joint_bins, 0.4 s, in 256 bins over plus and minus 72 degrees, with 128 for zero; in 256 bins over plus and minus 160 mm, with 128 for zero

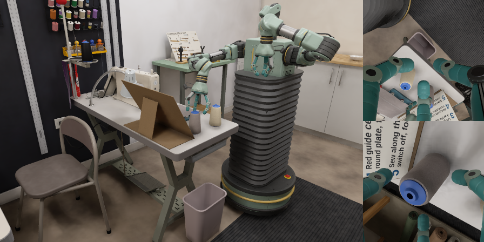R joints 81 16 -79 80 -145 95 42, 641 -41 882, 36 14 -92, -93 17 -34, 85, tips 0 -53 147, 43 25 147, -43 25 147. L joints 107 43 -73 119 -116 136 110, 383 171 1082, 0 0 -100, 18 98 0, 30, tips 0 24 146, 20 -11 146, -20 -11 147. Torso joints 304. Base. Camera 1580 923 1384, -60 -70 -39, -76 65 1

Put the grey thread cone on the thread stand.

124 125 128 121 127 123 127 144 128 133 128 124 126 128 132 126 128 128 128 128 128 128 128 128 56 128 128 128 128 128 128 128 128 128 128 128 128 128
